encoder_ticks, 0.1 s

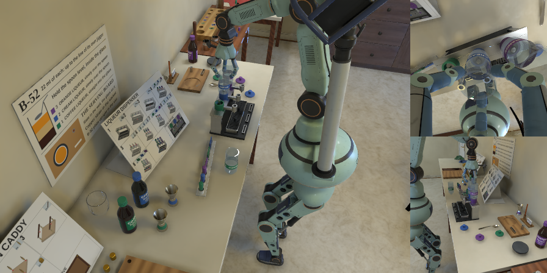R joints 20 4 109 3 61 119, 384 -134 256, 0 1 -100, -77 -64 0, 48, tips 0 -32 146, 29 12 146, -25 21 146. Torso joints 288. Base. Camera 112 1165 1094, 20 -71 -68, -96 -27 0
2275,2097,3284,2084,2738,3400,48,0,-32,146,29,12,146,-25,21,146,288,0,0,2048

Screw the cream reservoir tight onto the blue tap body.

2275,2097,3284,2084,2738,3409,35,0,-32,146,28,12,145,-25,20,146,288,0,0,2048
